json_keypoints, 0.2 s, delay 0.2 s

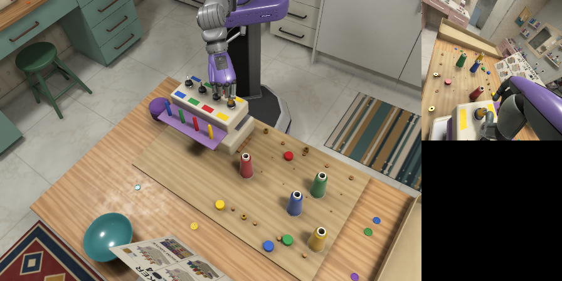R 663 -96 263, 0 0 -100, 100 9 0, 10, tips 17 28 104, 17 68 105, 6 36 87, -8 31 78, -18 33 70. Base. Camera 1384 -127 1037, -58 -4 -81, 8 99 -11
{"arm": {"points": [662.4, -96.3, 383.3, 647.9, -97.2, 263.3, 677.3, -94.5, 263.4], "thumb": [17.5, 27.7, 103.8], "index": [17.5, 68.0, 105.2], "middle": [6.4, 36.5, 86.9], "ring": [-8.4, 31.2, 78.1], "little": [-18.1, 32.6, 70.0]}, "base": [0.0, 0.0, 0.000]}

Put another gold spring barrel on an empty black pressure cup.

{"arm": {"points": [662.9, -96.7, 409.1, 648.2, -97.5, 289.1, 677.6, -94.9, 289.1], "thumb": [17.5, 27.6, 103.8], "index": [17.4, 67.7, 105.1], "middle": [6.4, 36.0, 86.5], "ring": [-8.5, 31.0, 77.2], "little": [-17.9, 32.8, 70.6]}}
